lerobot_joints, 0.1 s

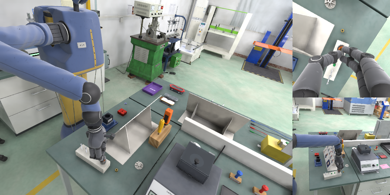R joints 108 53 -121 90 -66 10 -169, 849 -470 116, 12 7 -99, 44 -90 -1, 0, tips 0 -9 176, 15 11 178, -15 6 176. Torso joints 702. Base. Camera 1223 -786 826, -40 72 -57, 80 57 15
{"j1.pos": 108.5, "j2.pos": 52.7, "j3.pos": -121.3, "j4.pos": 89.6, "j5.pos": -65.6, "j6.pos": 9.7, "j7.pos": -169.0, "grip.pos": 0, "thumb_x.pos": 0.0, "thumb_y.pos": -8.7, "thumb_z.pos": 175.7, "index_x.pos": 15.2, "index_y.pos": 11.0, "index_z.pos": 178.4, "middle_x.pos": -15.2, "middle_y.pos": 5.6, "middle_z.pos": 175.8, "t1.pos": 702.4, "forward.pos": 0.0, "left.pos": 0.0, "turn_left.pos": 0.0}

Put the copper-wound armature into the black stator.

{"j1.pos": 108.9, "j2.pos": 52.8, "j3.pos": -121.2, "j4.pos": 89.7, "j5.pos": -66.0, "j6.pos": 9.8, "j7.pos": -168.9, "grip.pos": 0, "thumb_x.pos": 0.0, "thumb_y.pos": -0.5, "thumb_z.pos": 171.9, "index_x.pos": 15.2, "index_y.pos": 1.0, "index_z.pos": 174.4, "middle_x.pos": -15.2, "middle_y.pos": 3.8, "middle_z.pos": 175.1, "t1.pos": 702.6, "forward.pos": 0.0, "left.pos": 0.0, "turn_left.pos": 0.0}
